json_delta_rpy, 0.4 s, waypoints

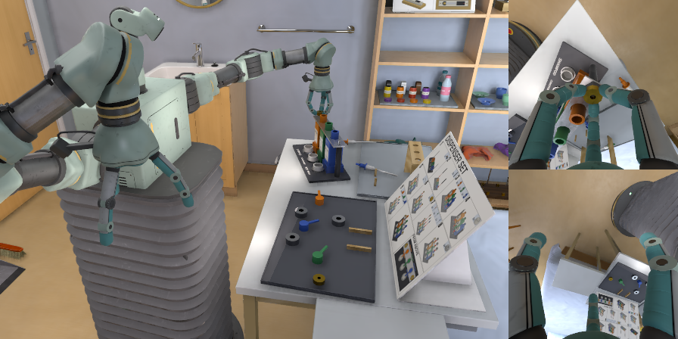R 278 -418 1176, 0 0 -100, 0 100 0, 142, tips 0 -82 147, 71 41 147, -71 41 147. L 405 676 960, 1 0 -100, 9 100 0, 23, tips 0 18 146, 16 -11 146, -19 -10 146. Base. Camera 634 -894 1537, -27 84 -47, 95 30 -2

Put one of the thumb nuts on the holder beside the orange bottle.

{"right": {"position": {"x": 0.2, "y": -0.1, "z": -0.1}, "thumb": {"thumb_x": 0.0, "thumb_y": 0.1, "thumb_z": 0.0}}, "left": {"position": {"x": 1.4, "y": 0.0, "z": -0.8}, "rotation": {"roll": 0.5, "pitch": 0.2, "yaw": -58.6}, "grip": 0.06, "thumb": {"thumb_x": 0.0, "thumb_y": -11.8, "thumb_z": -5.4}, "index": {"index_x": -15.2, "index_y": 11.3, "index_z": -8.5}, "middle": {"middle_x": 17.0, "middle_y": 7.0, "middle_z": -7.0}}, "base": {"forward": 0.1, "left": 0.0, "turn_left": 0.0}}
